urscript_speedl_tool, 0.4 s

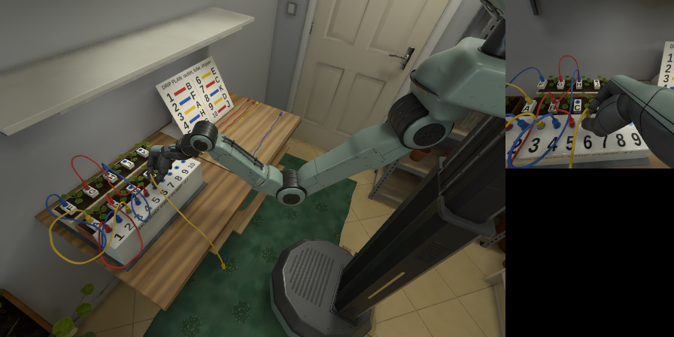R -277 639 541, -35 86 -38, -67 5 74, 0, tips 20 43 149, 21 70 150, 8 54 76, -13 51 67. Base. Camera 1613, 6 72 69, 100 -9 0

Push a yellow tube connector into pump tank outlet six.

speedl(in_tool([-0.002, 0.000, 0.003, 0.00, 0.00, 0.00]), a=5)
rq_move(255)
set_thumb([-0.001, -0.017, 0.007])
set_index([-0.003, 0.015, 0.007])
set_middle([0.000, 0.000, 0.000])
set_ring([0.000, 0.000, 0.000])
set_base([0.000, 0.000, 0.000])
